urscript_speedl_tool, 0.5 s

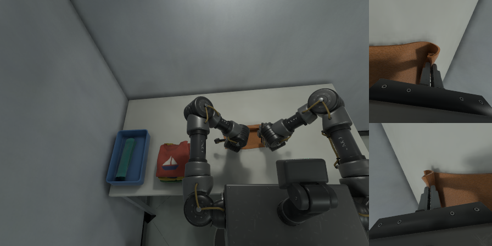R 298 1033 615, -3 63 77, -3 77 -63, 3. L 133 1033 621, 10 63 77, 3 -78 63, 4. Base. Camera 1074, -12 83 55, 99 14 0

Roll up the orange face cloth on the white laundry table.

speedl(in_tool([0.000, 0.019, 0.005, 0.02, -0.01, 0.01]), a=5) # right
rq_move(255) # right
speedl(in_tool([-0.001, -0.021, 0.003, 0.00, -0.01, 0.00]), a=5) # left
rq_move(255) # left
set_base([0.000, 0.000, 0.000])
